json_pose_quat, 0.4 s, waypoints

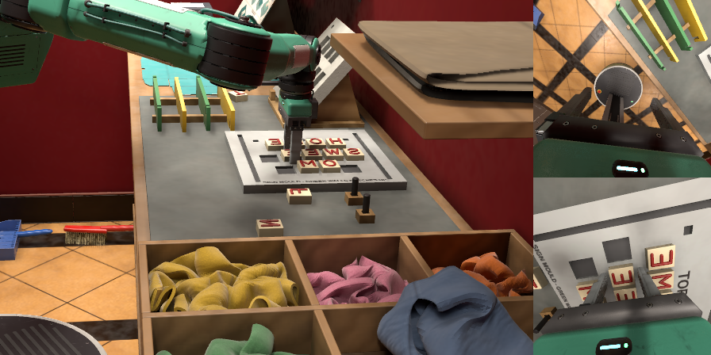R 538 -405 39, -1 0 -100, 47 88 0, 56. L 359 83 284, 0 0 -100, 17 -99 0, 110. Base. Camera -531 -1686 636, 58 73 -37, 80 -60 4
{"right": {"position": [0.538, -0.405, 0.039], "rotation": [0.005, -0.243, -0.970, -0.001], "gripper": 0.056}, "left": {"position": [0.359, 0.083, 0.284], "rotation": [0.000, 0.997, 0.083, -0.002], "gripper": 0.110}, "base": [0.000, 0.000, 0.000]}

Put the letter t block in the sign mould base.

{"right": {"position": [0.546, -0.385, 0.080], "rotation": [0.000, -0.243, -0.970, 0.002]}, "left": {"rotation": [0.000, 0.997, 0.076, 0.000]}}
